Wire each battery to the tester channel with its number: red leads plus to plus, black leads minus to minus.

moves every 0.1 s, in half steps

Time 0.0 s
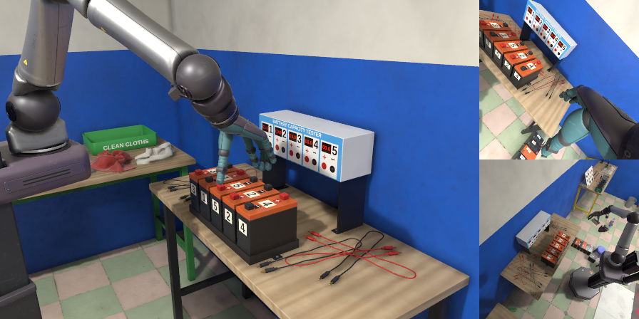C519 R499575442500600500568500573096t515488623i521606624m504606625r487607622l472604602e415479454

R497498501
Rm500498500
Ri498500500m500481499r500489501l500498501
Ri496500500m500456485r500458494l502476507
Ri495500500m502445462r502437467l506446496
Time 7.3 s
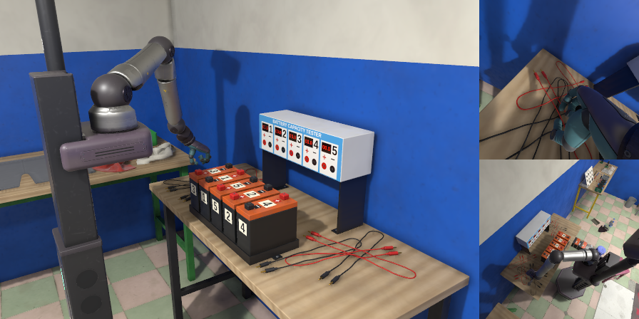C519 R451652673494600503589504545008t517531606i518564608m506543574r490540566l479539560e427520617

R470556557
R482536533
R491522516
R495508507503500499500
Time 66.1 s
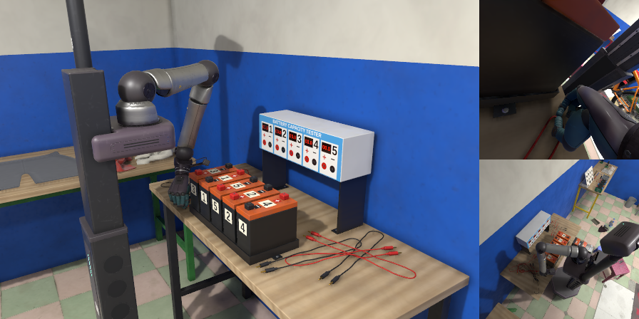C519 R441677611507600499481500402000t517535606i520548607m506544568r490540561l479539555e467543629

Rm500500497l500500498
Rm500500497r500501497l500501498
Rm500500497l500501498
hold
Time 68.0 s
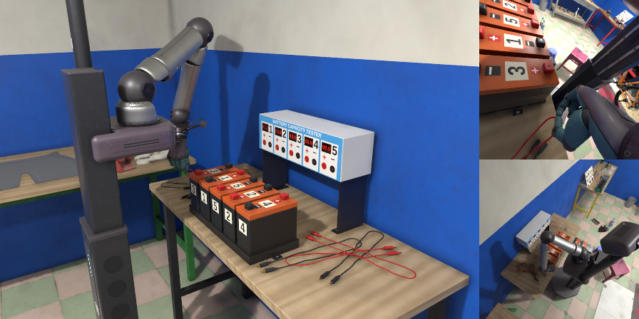C519 R444637621515598512481515403000t517535606i520548607m506545563r490543556l478542551e464503617

R573334711526504489500
R576332725525504491500
R575330723522504494500
R564330697517504496500
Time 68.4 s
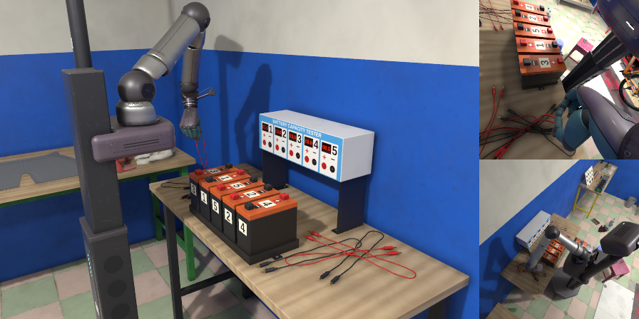C519 R454615650520595523480527406000t517535606i520548607m506545563r490543556l478542551e462493609

R550328660512504498500
R534334621509504499500
R520344591506506500500e473488508
R513368573504506502500
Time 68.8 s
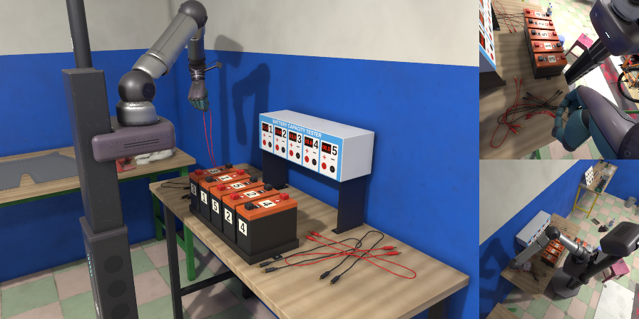C519 R461586677521593528478533408000t517535606i520548607m506545563r490543556l478542551e459491610

R506398568503506503500
R506434568
R504464567503504503500
R504484567503504503500
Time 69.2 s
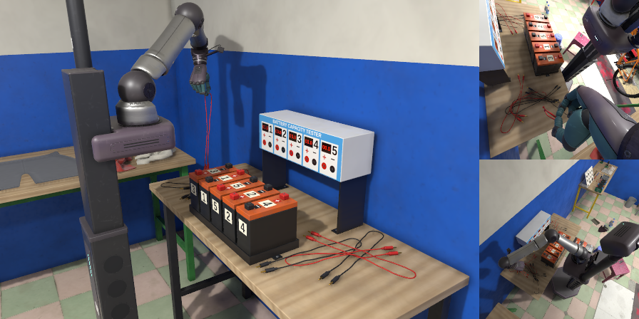C519 R462573688520594529475533409000t517535606i520548607m506545563r490543556l478542551e456494615

R505492565
R503496564501504503500
R505498561502504501500
R503506554502504501500
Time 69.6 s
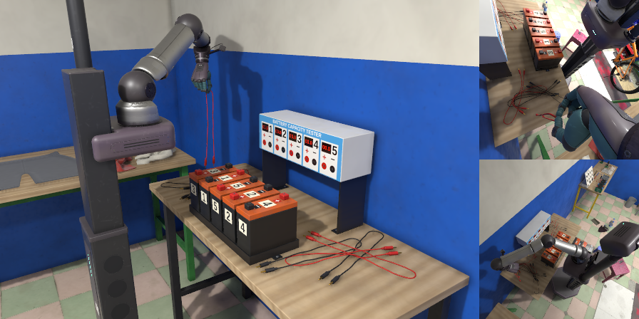C519 R463572698519594529473534410000t517535606i520548607m506545563r490543556l478542551e453503623

R502516542502504501500
R501530529
R500542515
R498550504
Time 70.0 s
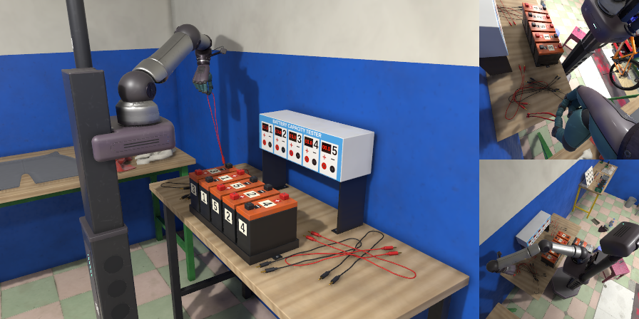C519 R463576705519594529471534411000t517535606i520548607m506545563r490543556l478542551e451511629

R498552495499500502500
R497548488497500503500
R495540485494500504500
R494534482492500503500
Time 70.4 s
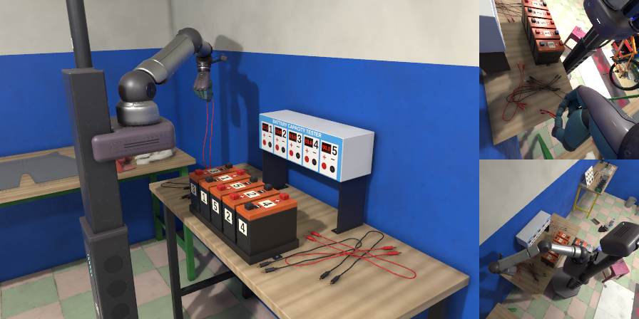C519 R463584704518594528470532410000t517535606i520548607m506545563r490543556l478542551e452514629

R493530480492500503500
R493528480490500502500
R493528480490500504500
R492528477490500504500
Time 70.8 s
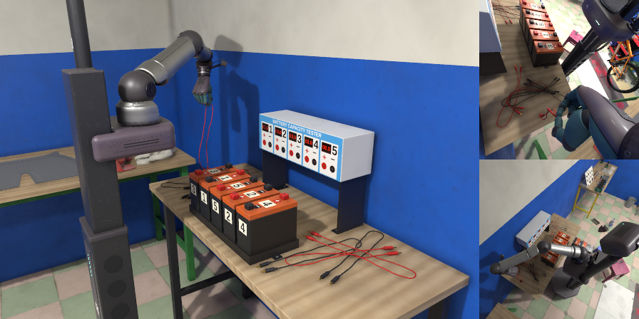C519 R462589702517596524470528409000t517535606i520548607m506545563r490543556l478542551e453516630

R491528475491500505500
R488530462491500505500
R483532447491500505500
R475540426490500504500e536480472
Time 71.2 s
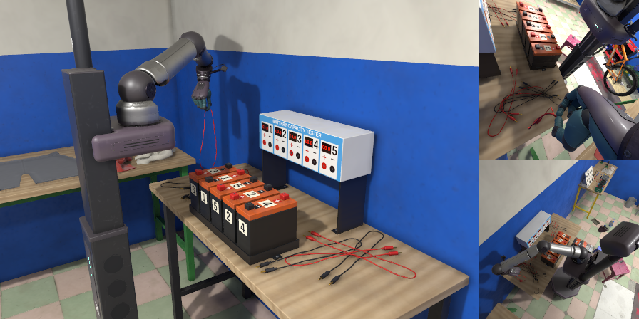C519 R460594697515597518469522407000t517535606i520548607m506545563r490543556l478542551e455517629

R467548408490500504500
R462560390490500502500
R459572381490500502500e548478457
R457584375490500504500e554494460
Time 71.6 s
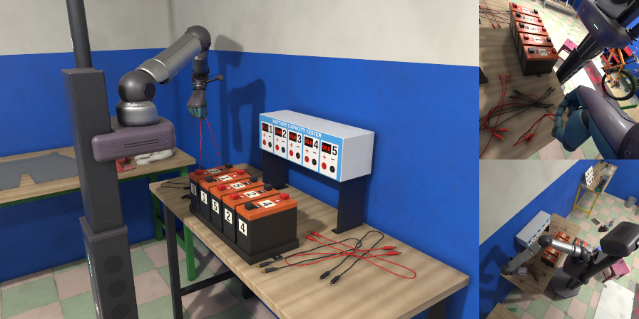C519 R455603682513598513469516406000t517535606i520548607m506545563r490543556l478542551e462511623

R455596375491500505500
R455606377491500505500
R455616377491500505500
R455624375490502504500
